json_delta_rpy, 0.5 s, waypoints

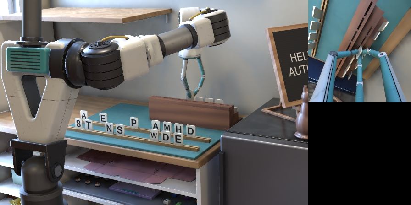R 712 -163 114, 0 0 -100, 100 -9 0, 0, tips 0 -9 199, 4 3 199, -4 3 199. Base. Camera -1032 -938 615, 85 46 -27, 46 -89 -5

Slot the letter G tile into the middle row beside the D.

{"arm": {"position": {"x": -2.0, "y": -2.0, "z": -9.2}, "rotation": {"roll": -0.4, "pitch": -2.1, "yaw": -1.0}, "grip": 0.08, "thumb": {"thumb_x": 0.0, "thumb_y": 14.8, "thumb_z": -5.3}, "index": {"index_x": -19.7, "index_y": -12.0, "index_z": -9.8}, "middle": {"middle_x": 18.9, "middle_y": -11.9, "middle_z": -9.6}}, "base": {"forward": -0.1, "left": 0.1, "turn_left": 0.0}}
